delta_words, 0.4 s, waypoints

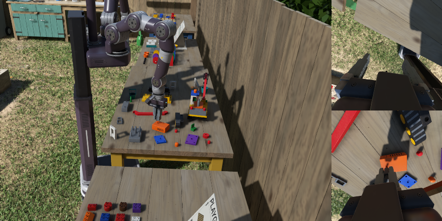R -16 807 1464, -1 100 1, 89 1 -45, 15. L -290 607 2318, 0 100 0, 26 0 -97, 94. Base. Camera 1677, 2 46 89, 100 -4 0

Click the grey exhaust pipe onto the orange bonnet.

R left 1 down 6 away 1 tipaway 0 close 15 L right 0 B500500500
